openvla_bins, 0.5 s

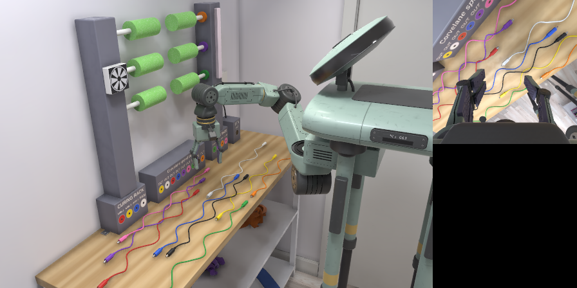R -31 61 1367, 3 91 42, 95 -15 27, 76. Base. Camera 753, -3 -92 -40

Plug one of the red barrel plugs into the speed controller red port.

106 149 144 130 196 158 41 128 128 128
